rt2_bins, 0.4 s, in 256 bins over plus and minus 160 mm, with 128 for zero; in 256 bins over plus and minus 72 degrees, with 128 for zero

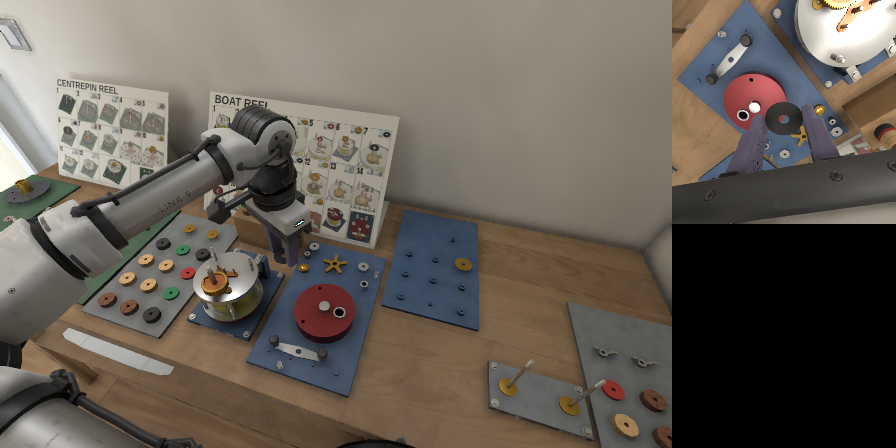R 583 231 179, 0 0 -100, 46 89 0, 37. Base. Head 18 43. Camera 249 26 602, 70 23 -68, 31 -95 0

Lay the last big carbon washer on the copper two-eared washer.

0 95 199 131 128 128 131 176 128 128 128 128 128
